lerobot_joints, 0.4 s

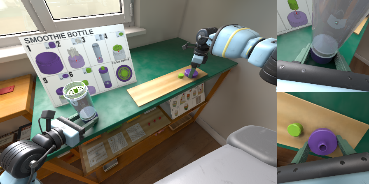R joints 127 54 -104 54 -81 84 -41, 599 -537 864, 1 1 -100, 64 -77 0, 74. L joints 44 22 -24 125 -139 59 -9, 518 65 856, 61 -68 -40, -75 -67 0, 61. Torso joints 352. Camera 208 -31 1255, 65 -27 -71, -38 -93 0
{"right_j1.pos": 126.8, "right_j2.pos": 54.1, "right_j3.pos": -104.5, "right_j4.pos": 54.1, "right_j5.pos": -81.0, "right_j6.pos": 83.7, "right_j7.pos": -40.8, "right_grip.pos": 67, "left_j1.pos": 44.2, "left_j2.pos": 21.6, "left_j3.pos": -23.7, "left_j4.pos": 124.6, "left_j5.pos": -139.3, "left_j6.pos": 58.6, "left_j7.pos": -9.1, "left_grip.pos": 55, "t1.pos": 352.4}

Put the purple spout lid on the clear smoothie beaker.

{"right_j1.pos": 133.9, "right_j2.pos": 55.3, "right_j3.pos": -105.8, "right_j4.pos": 62.4, "right_j5.pos": -80.6, "right_j6.pos": 88.4, "right_j7.pos": -52.8, "right_grip.pos": 58, "left_j1.pos": 44.3, "left_j2.pos": 21.6, "left_j3.pos": -23.7, "left_j4.pos": 124.6, "left_j5.pos": -139.3, "left_j6.pos": 58.7, "left_j7.pos": -9.1, "left_grip.pos": 46, "t1.pos": 352.4}
